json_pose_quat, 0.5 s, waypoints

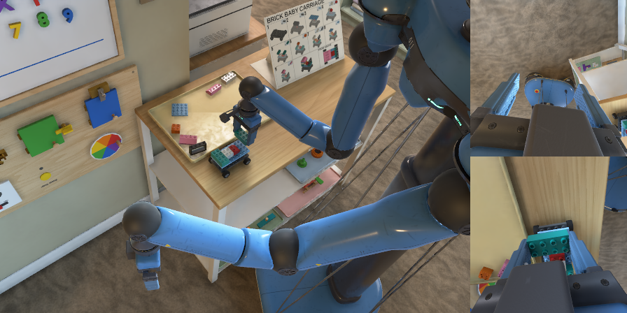R 313 -377 106, 0 -1 -100, -52 85 -1, 63. L 635 111 231, 0 0 -100, 0 -100 0, 94. Base. Camera 568 489 1155, -16 -59 -79, -98 15 8
{"right": {"position": [0.313, -0.377, 0.106], "rotation": [0.001, 0.271, -0.963, 0.003], "gripper": 0.063}, "left": {"position": [0.635, 0.111, 0.231], "rotation": [0.000, -1.000, 0.000, 0.000], "gripper": 0.094}, "base": [0.000, 0.000, 0.000]}

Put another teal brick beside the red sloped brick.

{"right": {"position": [0.319, -0.364, 0.110], "rotation": [-0.001, 0.264, -0.964, 0.000], "gripper": 0.053}, "left": {"position": [0.635, 0.110, 0.231]}}
